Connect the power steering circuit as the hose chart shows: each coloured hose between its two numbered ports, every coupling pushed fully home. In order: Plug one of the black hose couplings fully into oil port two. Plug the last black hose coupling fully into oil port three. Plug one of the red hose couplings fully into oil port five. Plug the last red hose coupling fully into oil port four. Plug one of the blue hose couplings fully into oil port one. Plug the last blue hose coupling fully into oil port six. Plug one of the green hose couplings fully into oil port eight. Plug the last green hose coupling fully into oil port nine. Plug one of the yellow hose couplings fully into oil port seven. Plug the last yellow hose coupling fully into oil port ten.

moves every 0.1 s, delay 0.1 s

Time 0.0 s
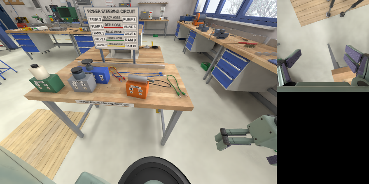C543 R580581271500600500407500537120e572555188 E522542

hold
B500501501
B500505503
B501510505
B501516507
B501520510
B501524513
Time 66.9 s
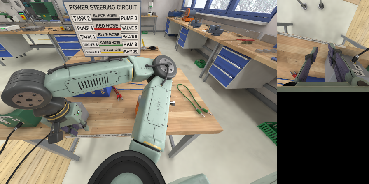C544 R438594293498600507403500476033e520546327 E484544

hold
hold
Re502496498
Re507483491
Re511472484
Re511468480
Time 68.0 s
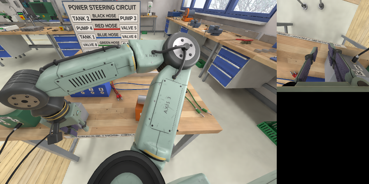C544 R438594293498600508403500476033e525526314 E484544

hold
R502498504500494500500e503513508
R504497509500486500500e505531519
R506497515500478500500e506548527
R508498520500472500500e508549522
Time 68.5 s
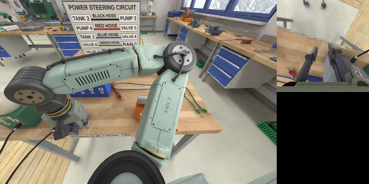C544 R439593295497600507407500462033e527532317 E484544

R509499522500468500500e513539512
R511499524501465500500e516527503
R511499524501465499500e514524502
R511499525501464499500e514519499
R511499525500463500500e515512495
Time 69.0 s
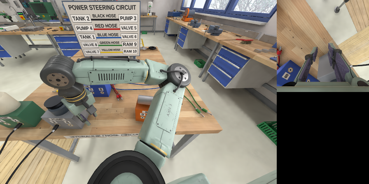C544 R444592307493600504446499416033e533552324 E484544

R511499525500463500500e516506493
R511499524501463500500e516500491
R511500524501463500500e513497491
R511499524501464500500e509500494
R511499525501464500500e507499495
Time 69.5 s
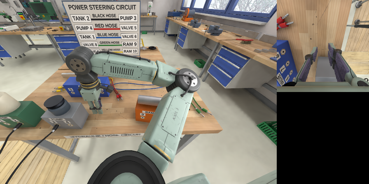C544 R450592321492600498512499401033e542555320 E484544

R511499525501463500500e506497495
R511499524501464500500e505492494
R511499523501464500500e502496497
R511499524501463500500e500495498
R511500525500463500500e498497500
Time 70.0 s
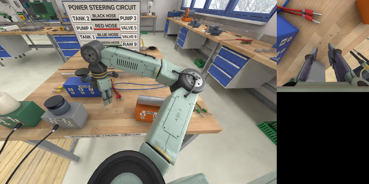C544 R456591334494600494572500431033e545554318 E484544

R511499524501465500500e499493498
R511499525501464500500e498496500
R511499524501464500500e497492499
R511500524500463500500e497494500
R511499524501463500500e496490499
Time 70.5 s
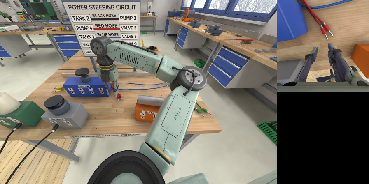C544 R462591347499600492599500490033e544551317 E484544

R510499522501467500500e496495501
R508500519501472500500e497503503
R506507513501481500500e499508504
R503512507501490500500e501508502
R501509502
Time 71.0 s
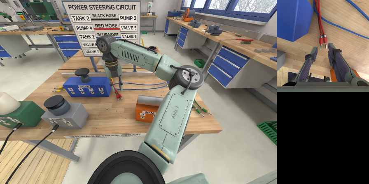C544 R466593357502600493593500538033e542551318 E484544

R501504501500499500500
hold
R500500500
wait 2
R500498500e500497500
R500491500e500491500
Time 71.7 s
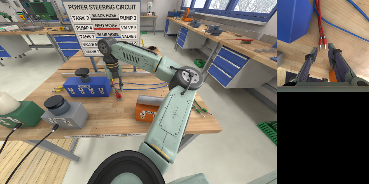C544 R467594357503600493592500540033e542553319 E484544

R500484500e500484500
R500482500e500481500
R500486500e500485500
R500493500
hold
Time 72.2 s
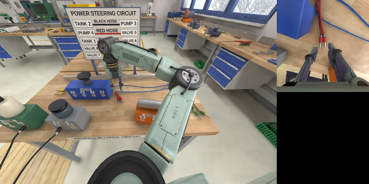C544 R467594357503600493592500540033e542552319 E484544

hold
hold
hold
R506512497
R512524493
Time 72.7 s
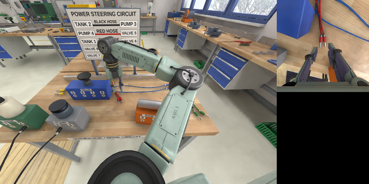C544 R467594357503600493592500540033e542552319 E484544

R517533491e520516491
R518536491e521516489
R513533492
R507528495
R503522499500499500500
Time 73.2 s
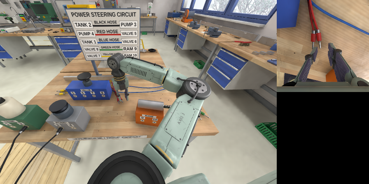C544 R474612353502600493592500540033e551561314 E484544

R503518502500498499500
R506510508500495500500
R509503514500491500500e500501500
R511501518500489500500e500500500
R511501518500489500500e500500500
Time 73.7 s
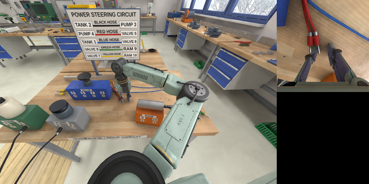C544 R478618357504600494587500549033e553566314 E484544

R511501517500489500500
R511500517500489500500
R506492513500491500500
R501482508
R489477500501504500500
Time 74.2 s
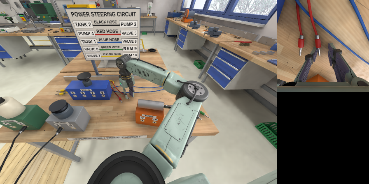C544 R482616365504600494577501564033e552566314 E484544

R477478495501512500500e486484508
R467484493500518500500e480484512
R464491493500521500500e478488513
R468495494500519500500
R477496495500514500500
